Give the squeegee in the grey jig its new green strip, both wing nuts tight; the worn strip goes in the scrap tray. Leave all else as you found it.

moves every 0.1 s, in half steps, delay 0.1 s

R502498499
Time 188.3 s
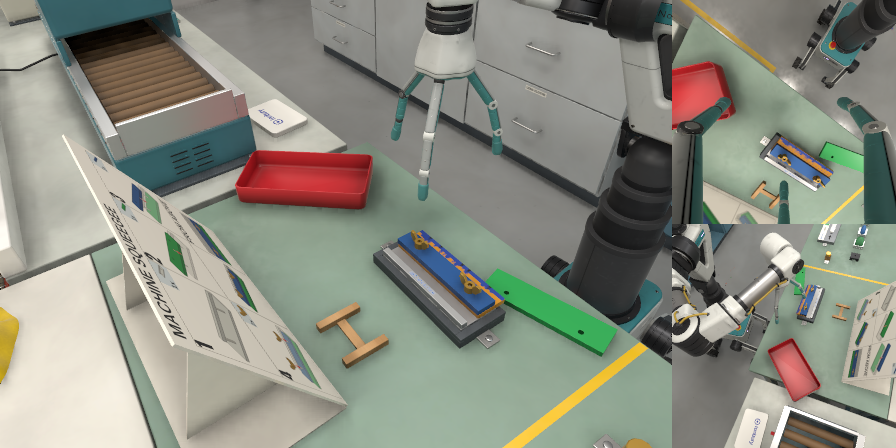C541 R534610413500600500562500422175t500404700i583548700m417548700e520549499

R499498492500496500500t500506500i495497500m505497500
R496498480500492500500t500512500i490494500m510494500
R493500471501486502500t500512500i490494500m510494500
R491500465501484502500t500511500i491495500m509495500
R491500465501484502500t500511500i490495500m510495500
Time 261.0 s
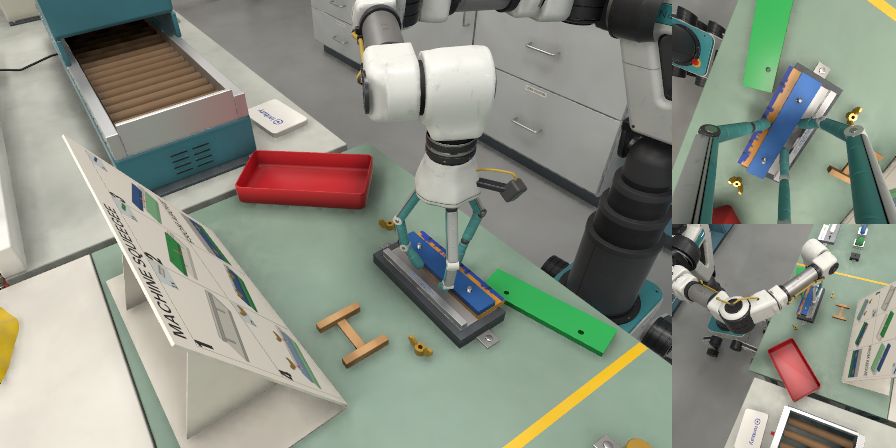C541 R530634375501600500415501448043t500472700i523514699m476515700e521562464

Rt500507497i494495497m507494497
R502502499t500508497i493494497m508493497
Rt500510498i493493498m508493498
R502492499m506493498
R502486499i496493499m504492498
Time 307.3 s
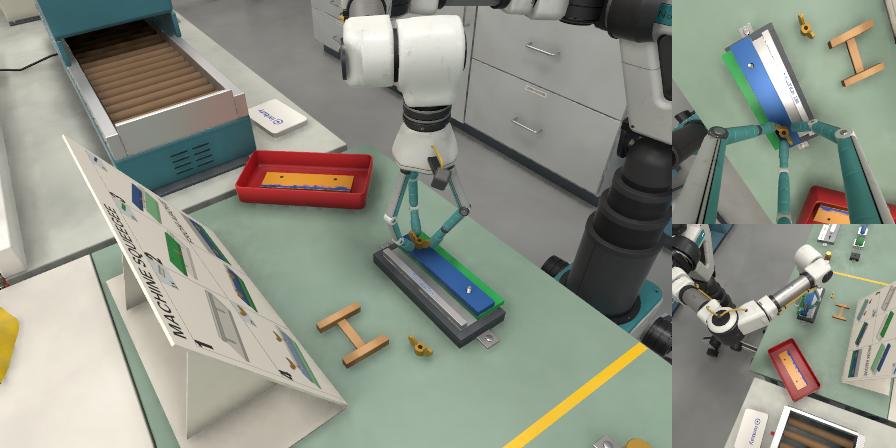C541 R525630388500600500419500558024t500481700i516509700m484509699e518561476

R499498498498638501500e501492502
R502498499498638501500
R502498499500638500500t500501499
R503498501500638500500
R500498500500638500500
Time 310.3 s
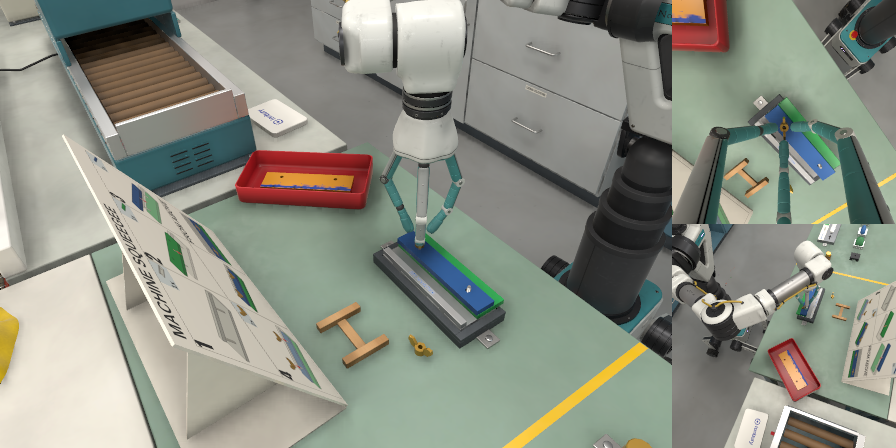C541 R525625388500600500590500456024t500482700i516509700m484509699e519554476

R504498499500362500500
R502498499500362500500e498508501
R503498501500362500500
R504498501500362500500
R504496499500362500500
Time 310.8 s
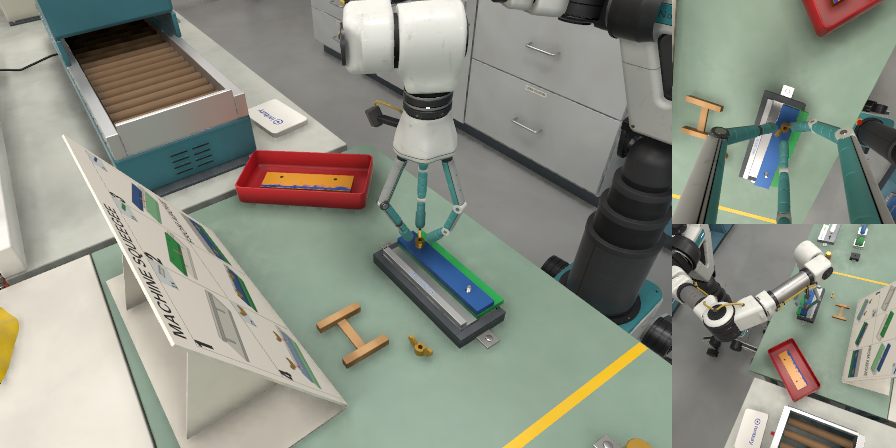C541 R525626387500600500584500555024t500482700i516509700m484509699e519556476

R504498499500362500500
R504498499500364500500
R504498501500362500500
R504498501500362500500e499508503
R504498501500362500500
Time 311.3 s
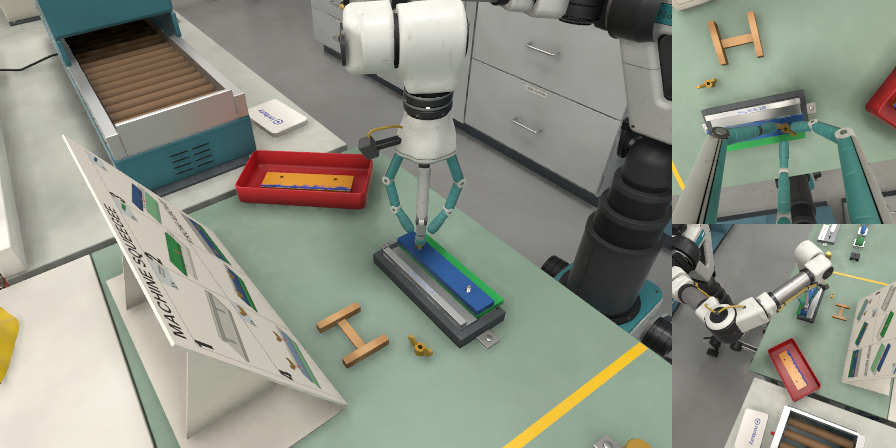C541 R525625387500600500495500600024t500482700i516509700m484509699e519559476

R504496499498364501500
R504498499500364500500
R502498499500362500500
R502498499500362500500
R504496499500362500500e499506503
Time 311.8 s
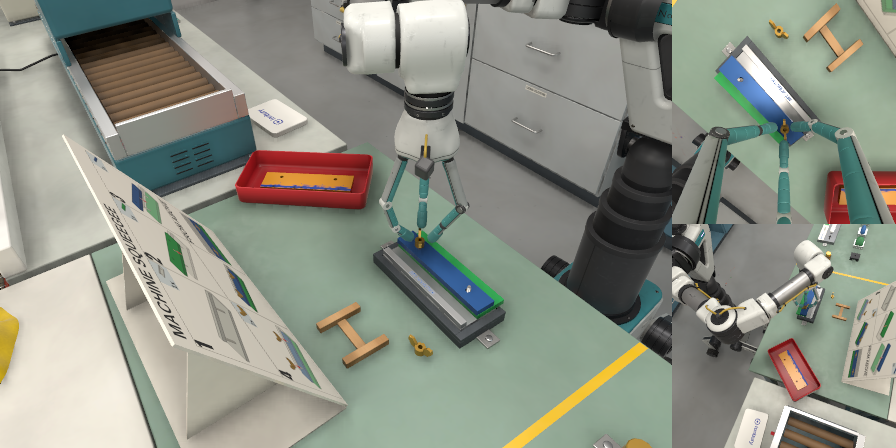C541 R525625387500600500411500546024t500482700i516509700m484509699e518561476

R504498501500362500500
R504498501500362500500
R504498501500364500500
R502498499500376500500
R502500499500396500500
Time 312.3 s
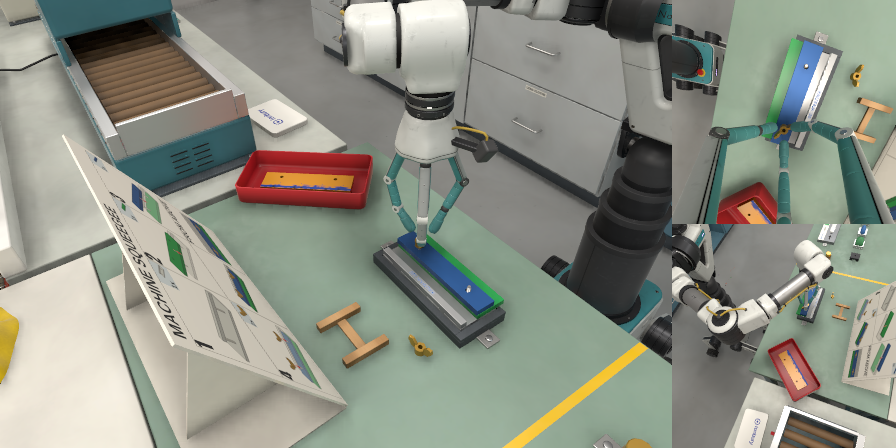C541 R525626388500600500415500448024t500482700i516509700m484509699e518562476

R504514499500432500500
R504528499500470500500
R500526500500512500500e499508503
R496514501500548500500
R498502501501584502500
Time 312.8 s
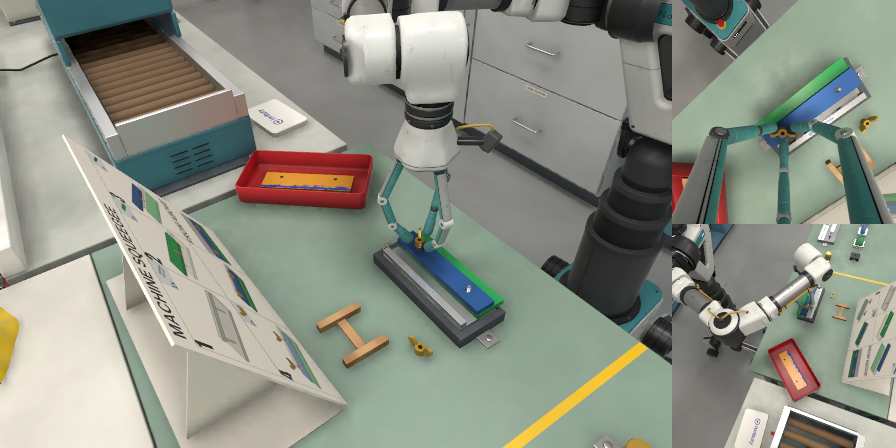C541 R525630387500600500436501423024t500482700i516509700m484509699e518564476

R500498500500612500500
R502498499500630500500
R500498500500636500500i497503499
R503498501501638502500e501494502
R503498501501638502500i497504499
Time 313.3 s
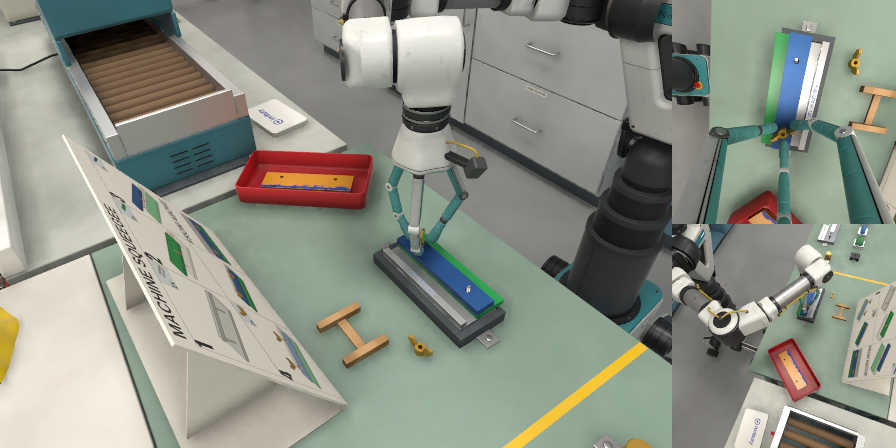C541 R525630387501600500401501490024t500482700i518507700m484509699e518564476

R503498501500638500500i496504500
R503498501500636500500
R503498501500638500500i496503500
R503496501500638500500e501492502
R504496501500638500500i496502500
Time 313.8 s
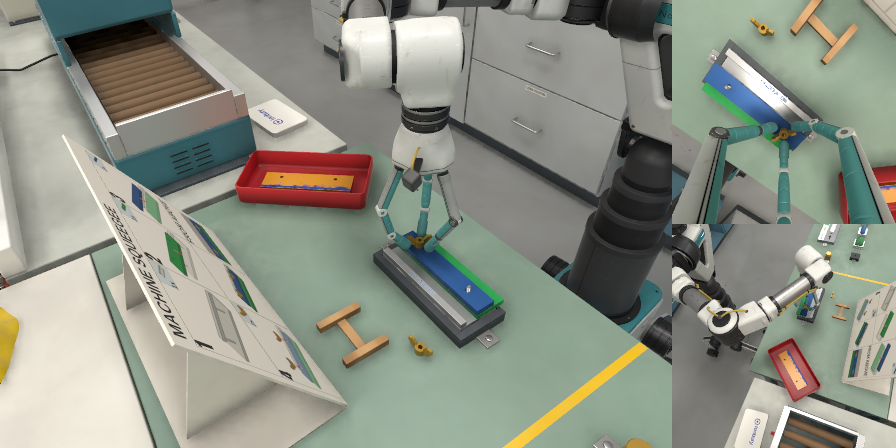C541 R524630387501600500441500581025t500482700i517510700m484509699e518563476

R504498501501636502500
R504498501500636500500i495502499
R504498499500638500500
R504498499500638500500i495501499e501492502
R506498498500638500500
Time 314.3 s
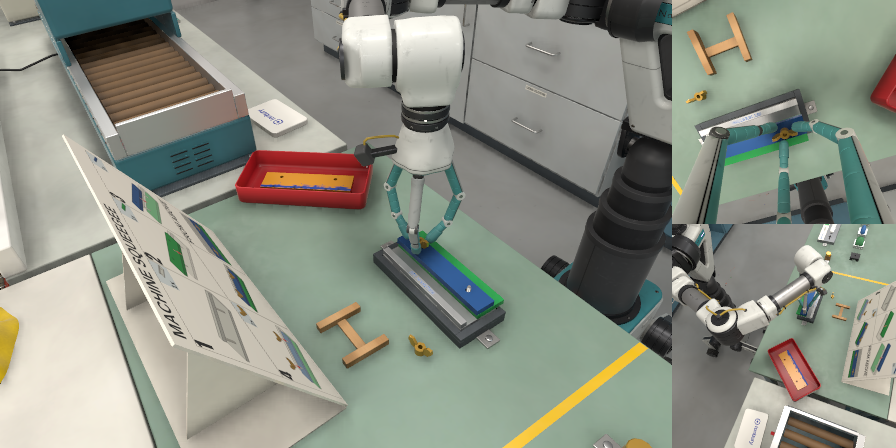C541 R524630388500600500539500592025t500482700i517511700m484509699e518561477

R506498498500638500500i495500499
R506496498500638500500
R504498499500638500500i494500498
R504498499500638500500e502490499
R503498497500638500500i494500498
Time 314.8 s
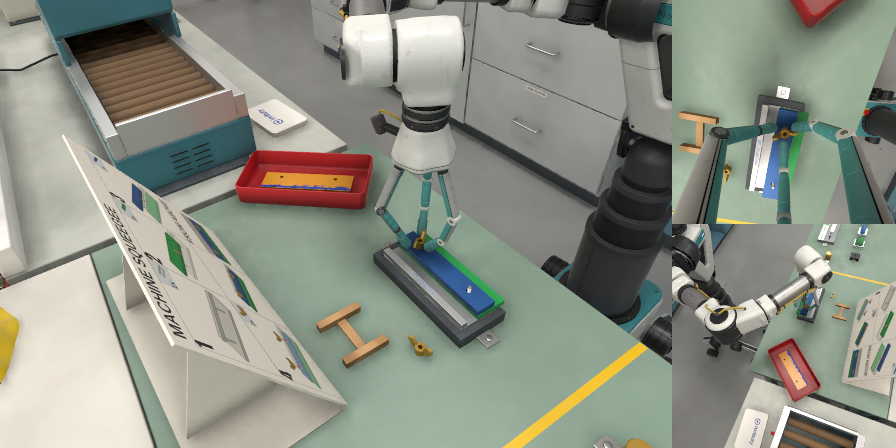C541 R524630388500600500600500502024t500482700i517510700m484509699e519559477

R503496497500638500500i495500499
R503496497500638500500i495500499
R503496497500634500500
R501496497500624500500i495500499
R501496497500606500500e502488499
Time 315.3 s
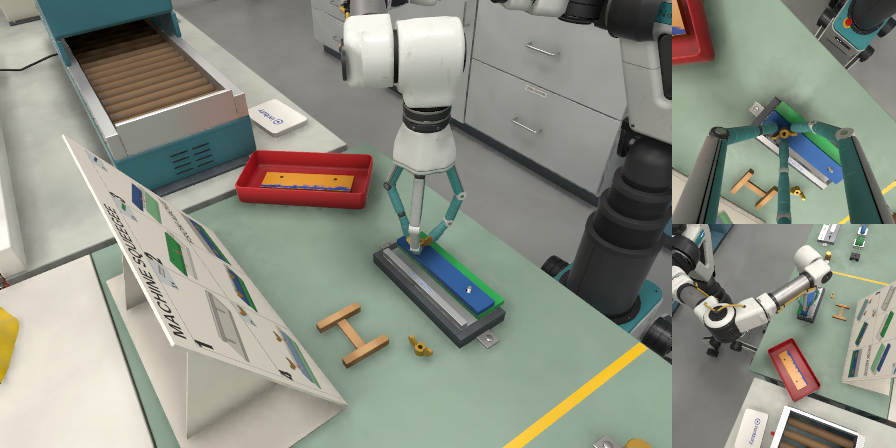C541 R525630388500600500561500421024t500482700i516509699m484509699e519557476

R501496497500570500500
hold
hold
hold
hold
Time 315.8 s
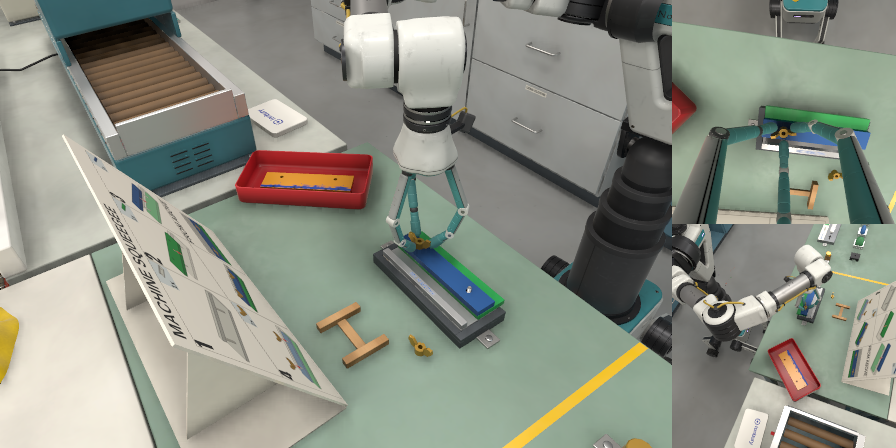C541 R525630387500600500517500401023t500482700i515509699m484509699e519555476

R500480500501478502500
R500466500501450502500i496501500
R502468499500410500500
R504482499500380500500i498501500
R502494499500362500500i502499500
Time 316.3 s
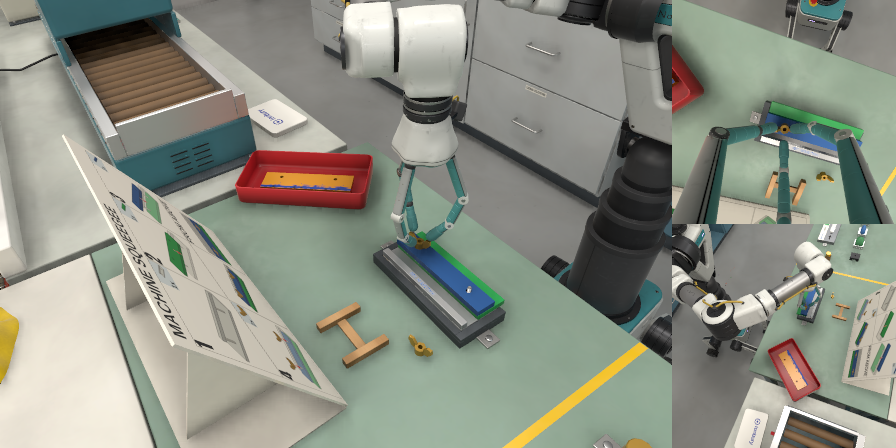C541 R524626387500600500541500409022t500482700i512510699m484509699e520554476

R502498499500356500500i504499500
R504496499500354500500
R504498499500352500500e498510501
R502498499500352500500
R502498499500352500500
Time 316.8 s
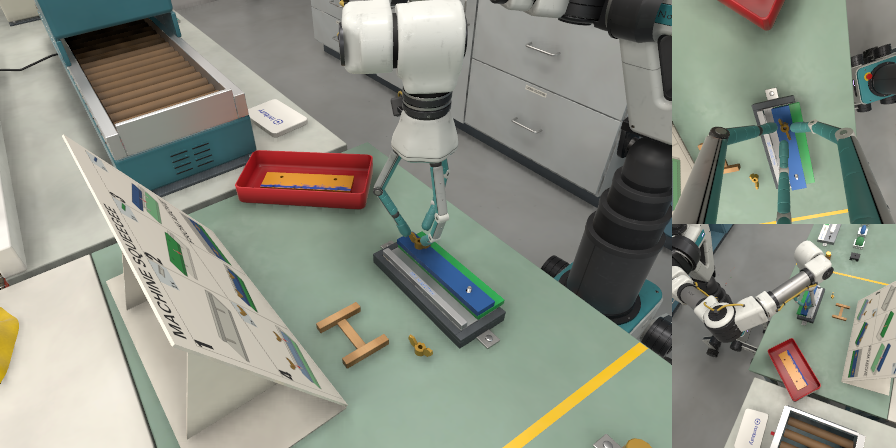C541 R524626387500600500600500504024t500482700i516509699m484509699e519557476

R502498499500352500500
R502498499500352500500
R504498499498354501500
R504498499498354501500e499506503
R502498499498354501500
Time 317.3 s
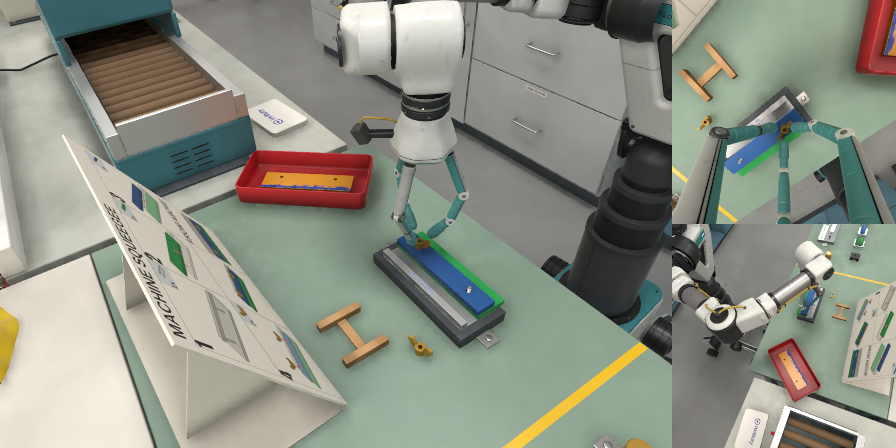C541 R524626387501600500540500591024t500482700i516509699m484509699e518560476

R502496499501352502500
R502496499501352502500
R502498499500352500500
R502498499500352500500
R502498499500352500500
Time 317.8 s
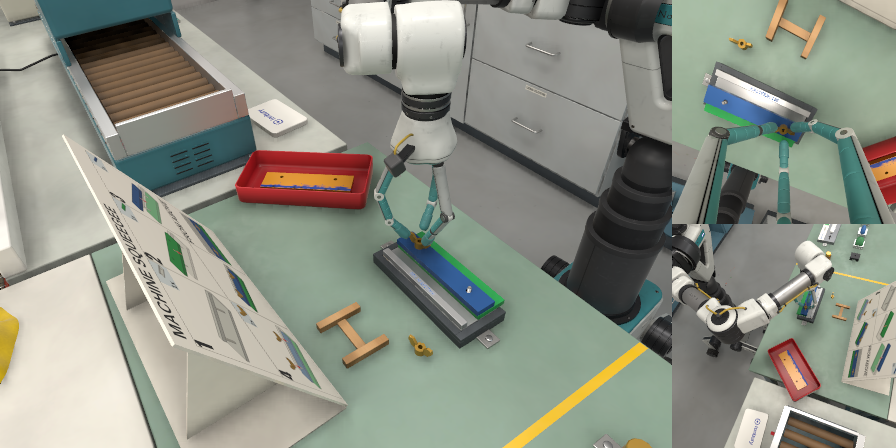C541 R524626387500600500445500583024t500482700i516509699m484509699e518561476

R504498499500354500500e499508498
R504498499500354500500
R504496499500352500500
R502496499500354500500
R502498499500370500500
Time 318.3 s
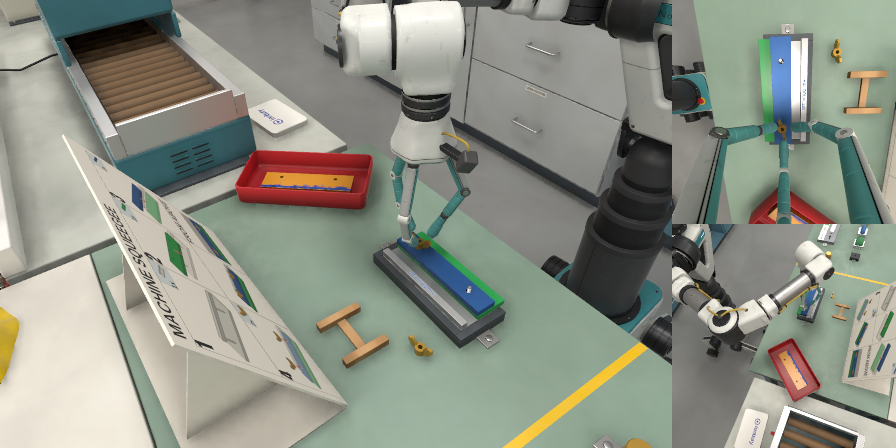C541 R524626387500600500403500476024t500482700i516509699m484509699e518563475

R502502499500392500500
R503516501500430500500e499508503
R503528501500470500500
R505524503500512500500
R507514502500548500500
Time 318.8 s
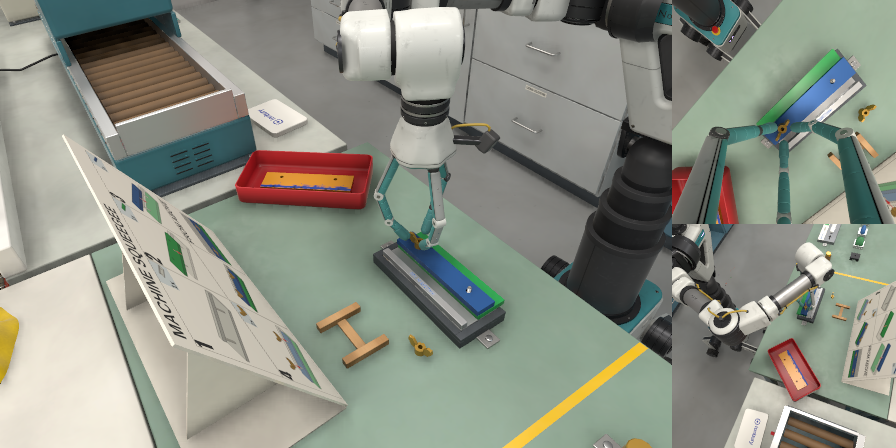C541 R524628387500600500434500425024t500482700i516509699m484509699e518564475

R507502502501588502500
R505498503501618502500
R504498501500638500500
R503498501500644500500e499496504
R504498501500648500500m498497500
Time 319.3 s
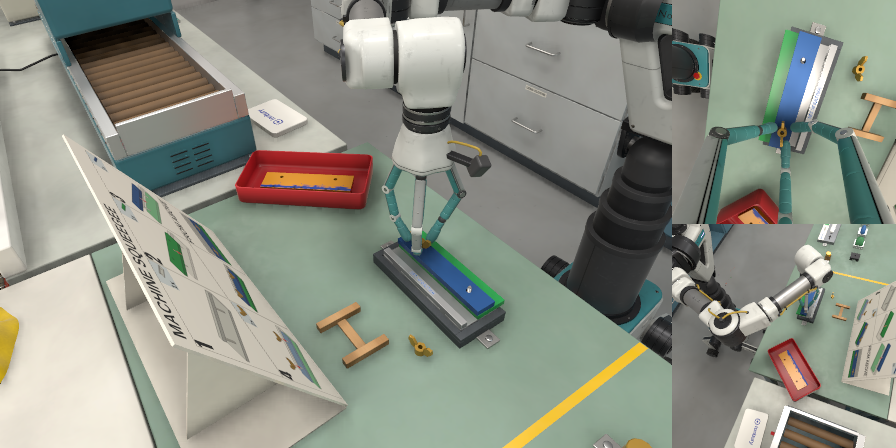C541 R524630387500600500402500481024t500482700i516509699m485512699e518565476

R504496501500648500500m498496500
R506498500500648500500
R504498499500646500500m498495500
R504498499500646500500e501492502
R504498499500648500500m499495500
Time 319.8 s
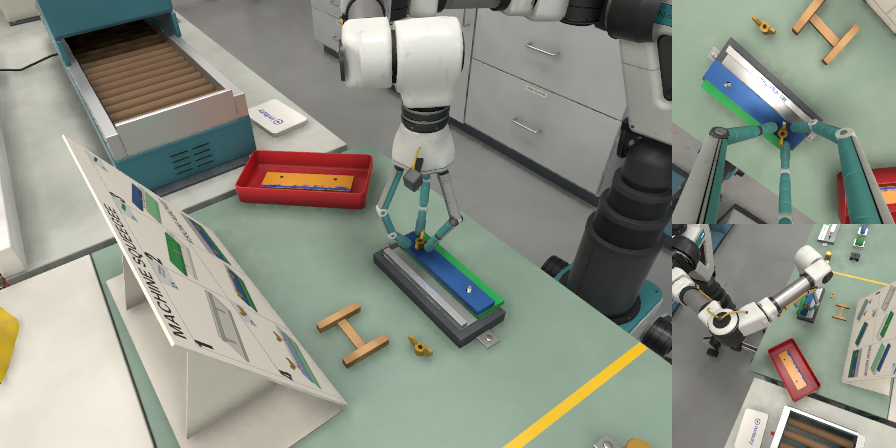C541 R524630388501600500439500580025t500482700i516509699m484511700e518564476

R504498499501648502500m499495500
R504498499501648502500m500495500
R503498497501648502500m500495499
R503498497500648500500m500495499
R501498497500648500500m500495499e501490504
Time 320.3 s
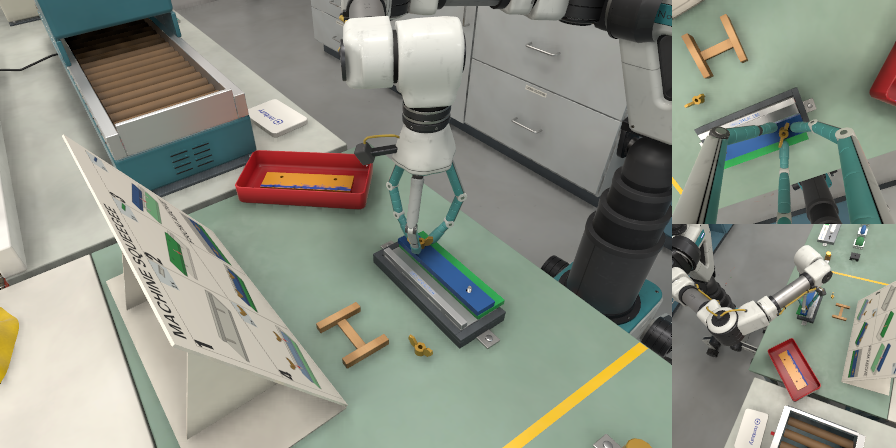C541 R525630388500600500554500584024t500482700i516509699m484510700e518562476

R501498497500648500500
R502496499501648502500
R502498499501646502500
R500498500501646502500
R500498500500648500500
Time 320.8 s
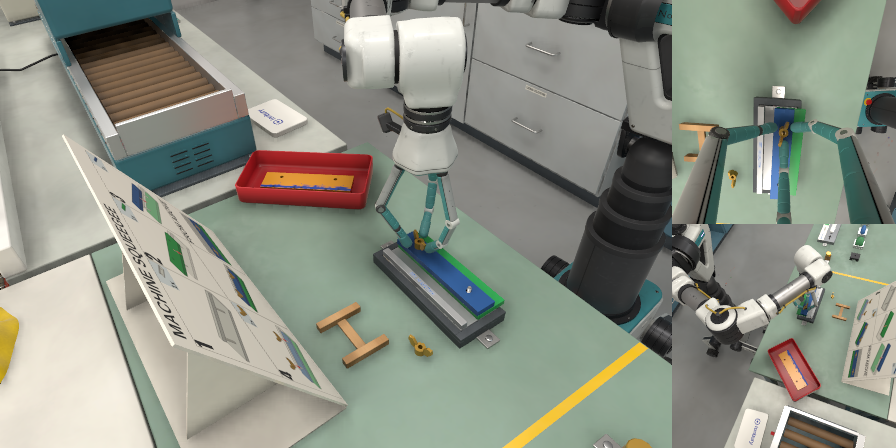C541 R525630388500600500599500489024t500482700i516509699m484509699e519559476

R500498500500648500500
R500498500500646500500m499496500e501490504
R500498500500630500500
R500496500500610500500
R501498502501570502500
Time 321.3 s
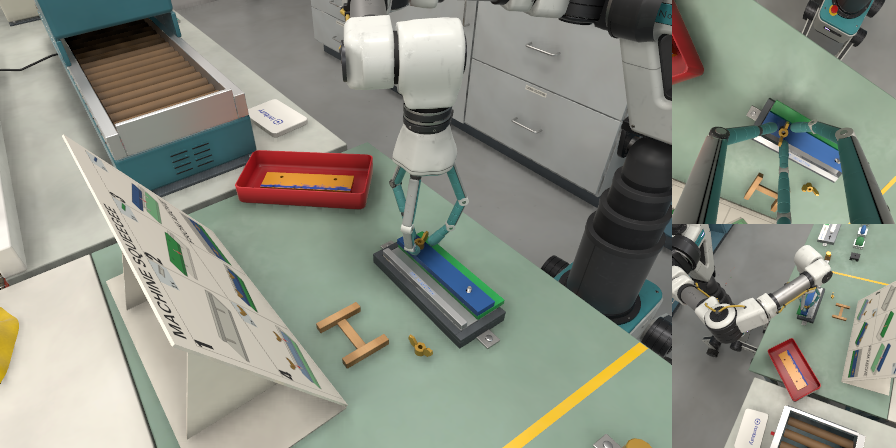C541 R525630387500600500539500408024t500482700i516509699m484509700e519557476

hold
R503498501500510500500
hold
Rm499498500
R503494501500496500500
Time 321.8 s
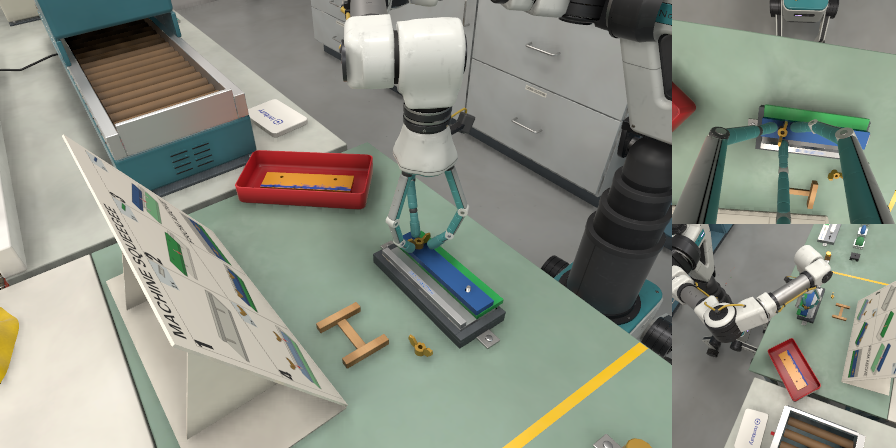C541 R525630387500600500517500402024t500482700i516509699m484508700e519557476

R503480501501478502500
R503466501501452502500
R503468501500416500500
R503482501500390500500m499499499
R502494499500372500500m501502500
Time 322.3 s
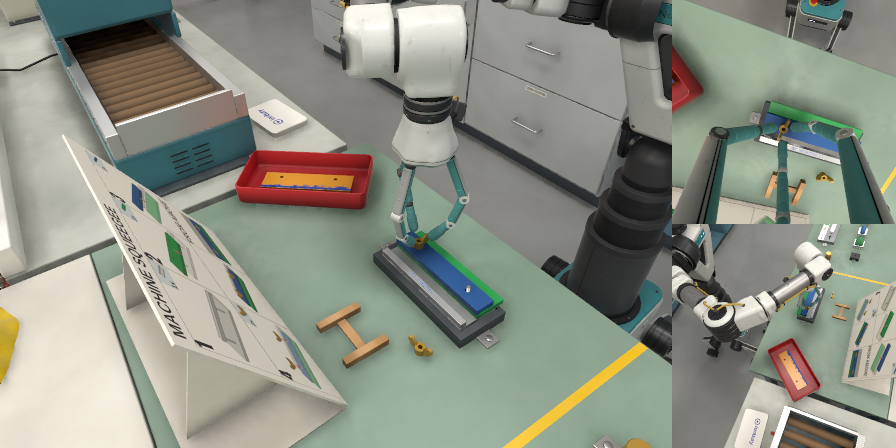C541 R524626388500600500541500409024t500482700i516509699m483507700e519556476

R502498499500368500500
R504498501500366500500m501502500e498508501
R504496501500366500500
R503496501501364502500
R503496501501364502500
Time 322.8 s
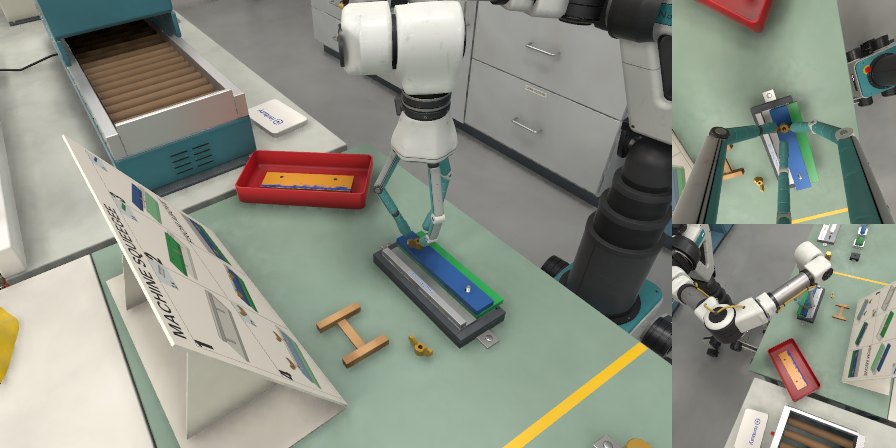C541 R524626388500600500599500484024t500482700i516509699m484509699e519558477

R503498501500364500500
R503500501500366500500
R502498499500366500500e499508503
R503498501500364500500
R503496501500364500500
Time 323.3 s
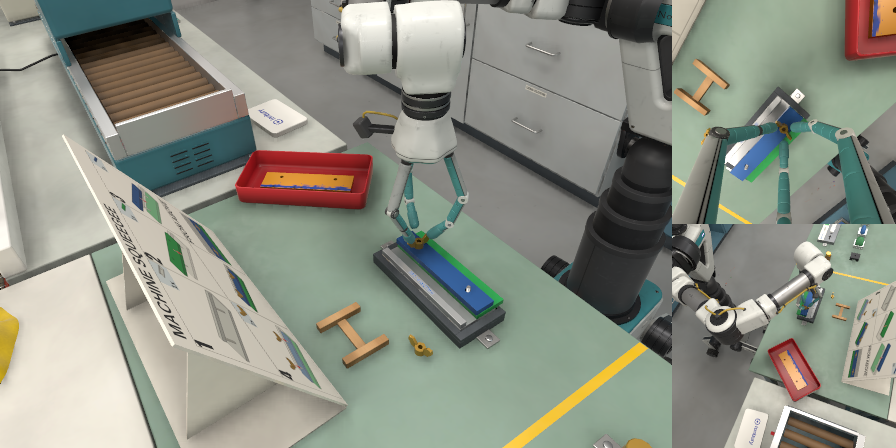C541 R524626388500600500565500576024t500482700i516509699m484509699e518560477

R503498501500366500500
R502498499500378500500
R502500499500396500500
R504514499500432500500
R504528499500470500500
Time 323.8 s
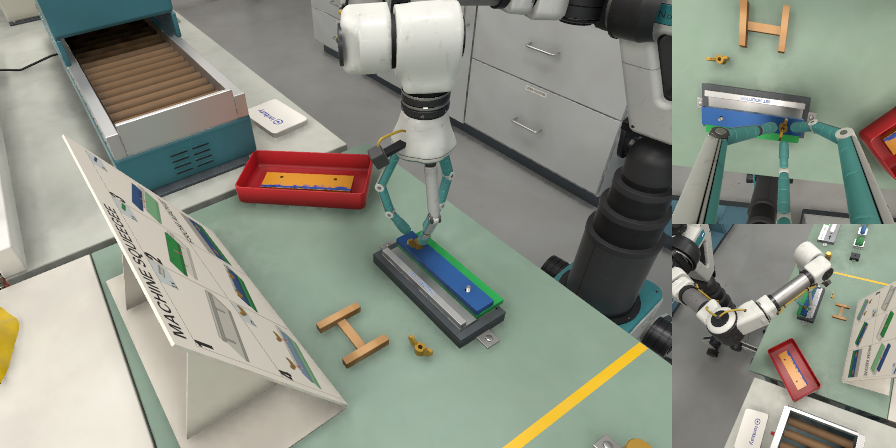C541 R524626388500600500476500597024t500482700i516509699m484509699e518562476

R503526497498512501500e499510503
R505514496498548501500e499502504
R505502496500584500500
R506498498500610500500
R503498497500626500500
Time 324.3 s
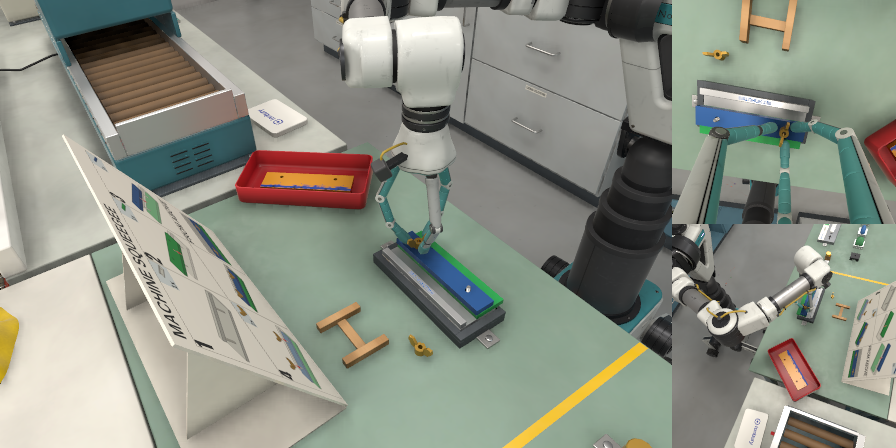C541 R524630388500600500495500600024t500482700i516509699m485512699e518563476

R504498499500632500500m498497500
R504498499500636500500m498496501
R502498499500636500500m497496501e501492502
R501498497501636502500m497495501
R501498497501636502500
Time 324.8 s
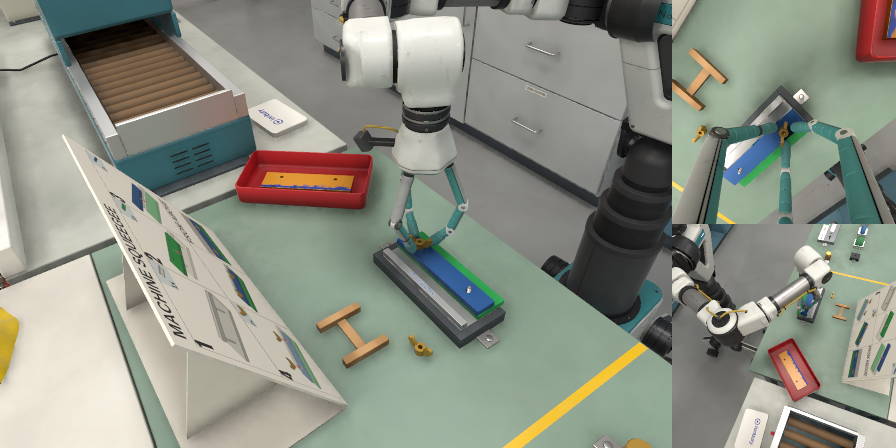C541 R525630388501600500575500566024t500482700i516509699m485511700e518562476

R503500497500636500500m497495500
R502500499500634500500
R502498499500634500500
R500498500500636500500e501488504
R500498500500636500500
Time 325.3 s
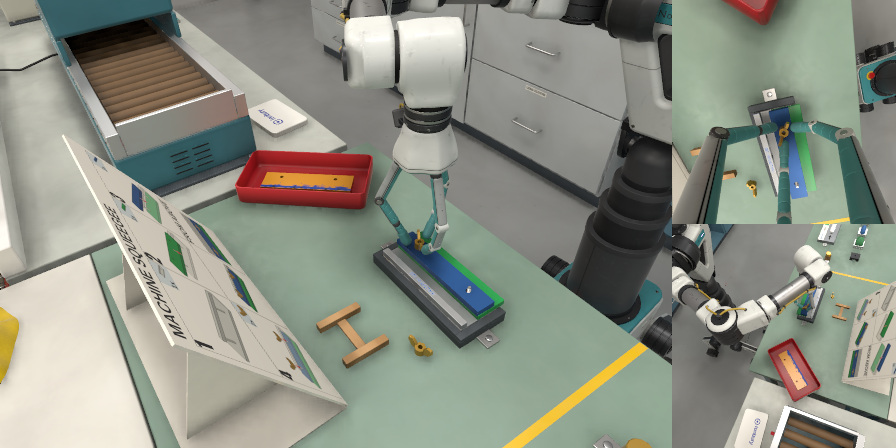C541 R525630387500600500592500462024t500482700i516509699m484509700e518560476

R500498500500634500500m497496499
R500500500500622500500
R500496500500602500500m497497500
R500480500500546500500
R501466502500486500500
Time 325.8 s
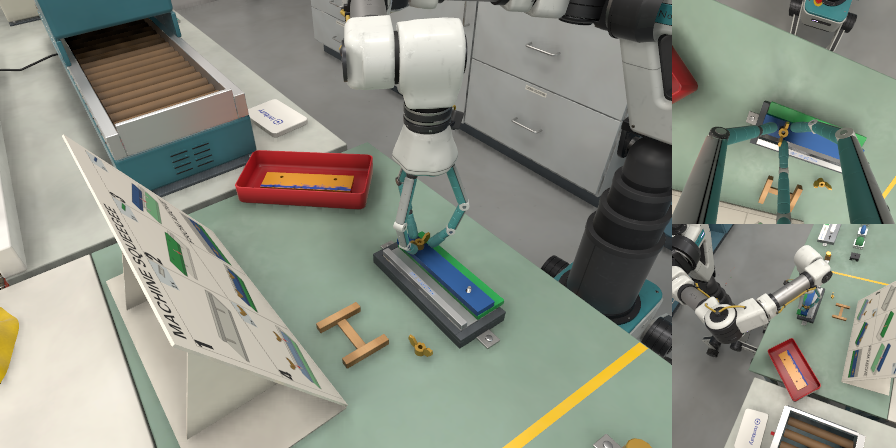C541 R525630387500600500527500404024t500482700i516509699m484509699e519558476

R501468502500426500500
R503480501501388502500
R503494501501368502500m502501500
R502498499501360502500m503502500
R500498500500358500500m502502500e499506503
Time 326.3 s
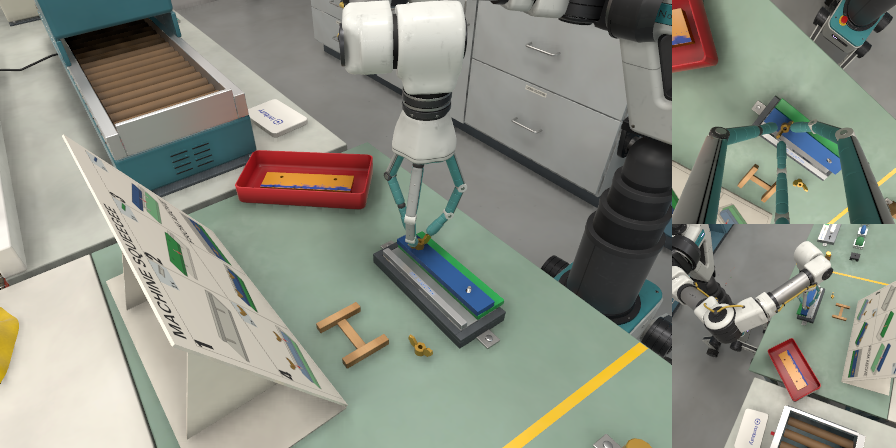C541 R524626388500600500580500440024t500482700i516509699m482507700e519558477

R501498502500358500500
R501498502500360500500
R501498502501360502500m500501500
R500498500501360502500
R500498500501360502500
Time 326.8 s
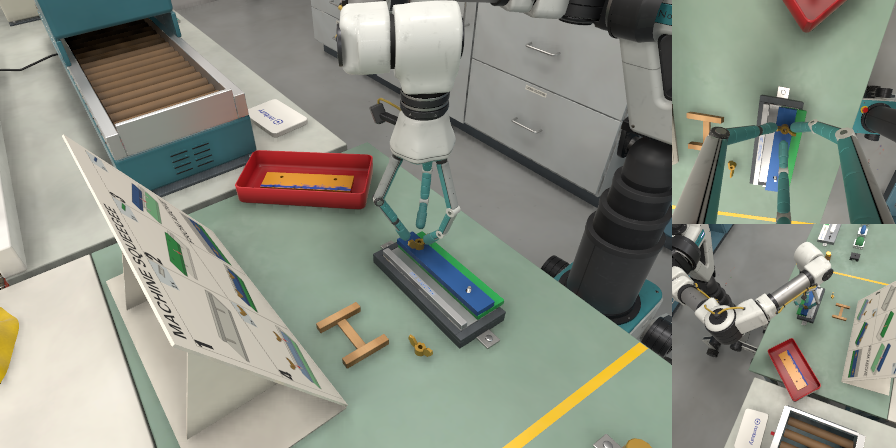C541 R524626388500600500591500541024t500482700i516509699m484509700e518560477

R502498499500360500500
R500498500500360500500
R501498502500358500500e499506503
R501498502500358500500
R501496502500358500500
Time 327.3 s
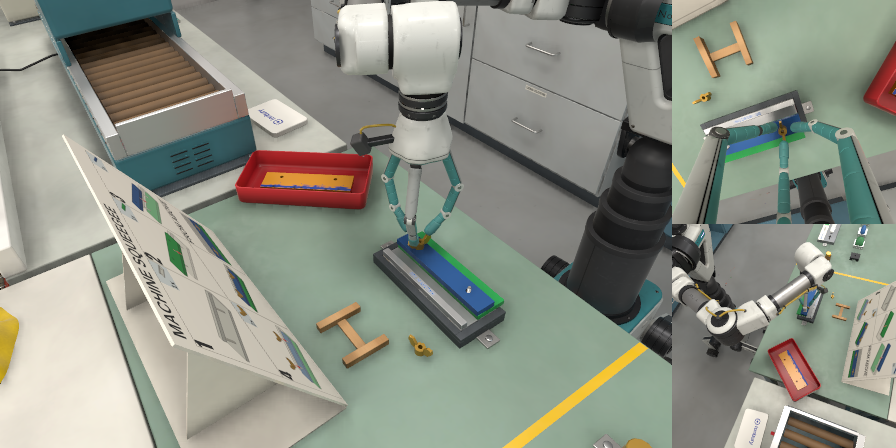C541 R523626388500600500509500600024t500482700i516509699m484509700e518561477

R500496500500360500500
R500498500500360500500
R502498499500360500500
R502498499500360500500e499504504
R501498502500360500500
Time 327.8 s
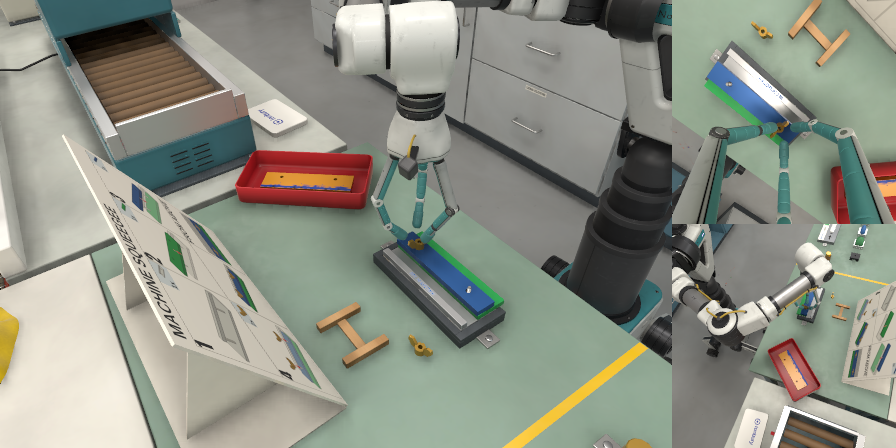C541 R523626388500600500424500564024t500482700i516509699m484509700e518563476

R501496502500360500500
R501498502500362500500
R502498499500374500500
R502500499500392500500
R502514499500430500500
